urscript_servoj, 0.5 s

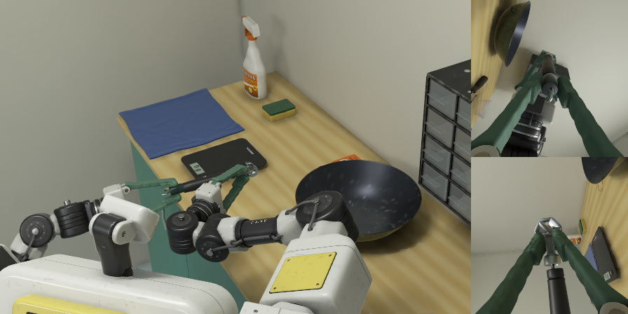R joints 125 3 -113 95 23 -104 -3, 743 -3 217, 98 -21 0, -1 -5 -100, 12. L joints 55 30 -7 118 -45 -5 161, 651 140 209, 60 -80 6, 18 21 96, 21. Torso joints 371. Camera -717 -575 1310, 77 31 -55, 33 -94 -7
servoj([2.1801, 0.0570, -1.9773, 1.6645, 0.3993, -1.8131, -0.0495]) # right
rq_move(231) # right
servoj([0.9545, 0.5238, -0.1139, 2.0529, -0.7854, -0.0864, 2.8036]) # left
rq_move(211) # left
set_torso([0.371])

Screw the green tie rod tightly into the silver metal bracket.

servoj([2.1799, 0.0544, -1.9763, 1.6646, 0.3990, -1.8156, -0.0496]) # right
rq_move(254) # right
servoj([0.9916, 0.6172, -0.2091, 2.0491, -0.7004, -0.0532, 1.9363]) # left
rq_move(254) # left
